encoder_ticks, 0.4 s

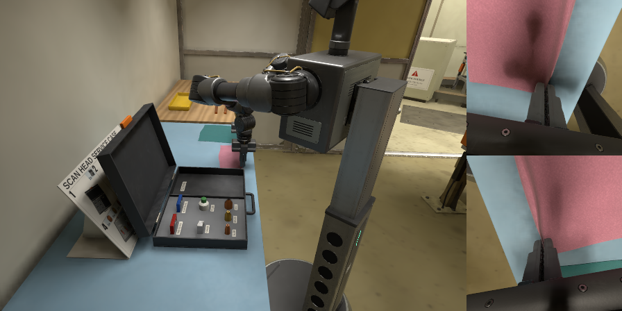R joints 85 12 -120 81 -59 0 28, 539 -138 23, 0 0 -100, 74 67 0, 2. L joints 81 0 -116 100 -66 -13 142, 396 23 24, -1 1 -100, -74 -67 0, 3. Torso joints 851. Base. Camera -319 957 697, 56 -68 -47, -76 -65 3
3017,2188,687,2972,1377,2048,2369,2,2974,2043,732,3191,1292,1905,3664,3,851,0,0,2048

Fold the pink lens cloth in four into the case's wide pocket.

3012,2205,685,2998,1381,2032,2375,2,2964,2027,729,3189,1292,1895,3679,5,851,0,0,2048
